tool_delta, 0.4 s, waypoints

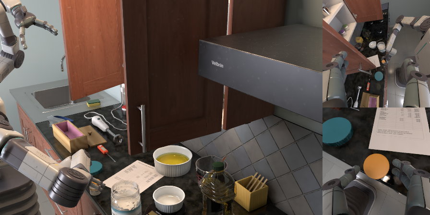R -335 994 1441, 30 77 57, 89 0 -46, 74, tips 0 -47 146, 12 45 147, -12 45 147. L -536 318 1573, 62 63 -46, -75 31 -59, 126, tips 0 75 145, 12 -74 147, -12 -74 147. Camera 1040, -1 38 92, 100 1 0

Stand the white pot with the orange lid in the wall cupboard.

R499500506500500500489t500507500i500493500m500493500 L500501500500500500500
